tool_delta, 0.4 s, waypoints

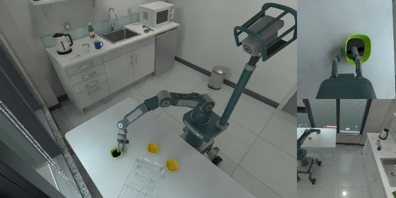R -213 1100 618, -10 80 -59, -81 -41 -42, 26. Base. Camera 1129, 0 68 73, 100 0 0

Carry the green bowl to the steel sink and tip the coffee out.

R500500500501501499474 B500500500
